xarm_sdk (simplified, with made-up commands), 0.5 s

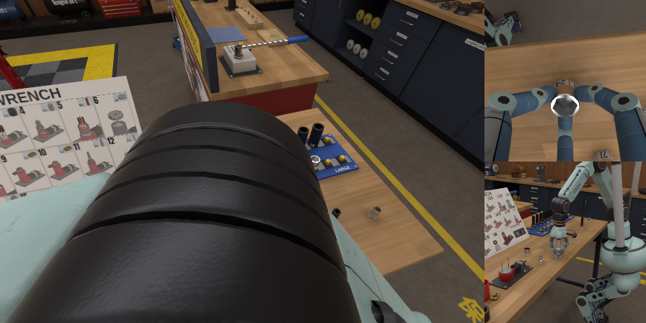R 162 468 21, 0 0 -100, 59 81 0, 24, tips 0 -21 145, 17 10 145, -17 10 145. Base. Camera 52 186 565, 62 -21 -75, -32 -95 0
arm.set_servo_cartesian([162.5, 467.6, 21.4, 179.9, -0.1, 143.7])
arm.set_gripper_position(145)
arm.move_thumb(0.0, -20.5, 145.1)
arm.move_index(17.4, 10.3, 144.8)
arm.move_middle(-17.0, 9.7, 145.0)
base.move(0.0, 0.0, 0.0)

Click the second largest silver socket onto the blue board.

arm.set_servo_cartesian([165.3, 455.5, 37.8, 179.9, -0.1, 143.7])
arm.set_gripper_position(55)
arm.move_thumb(0.0, -6.4, 138.1)
arm.move_index(0.3, -0.5, 135.8)
arm.move_middle(1.9, -1.2, 134.0)
base.move(0.0, 0.1, 0.0)
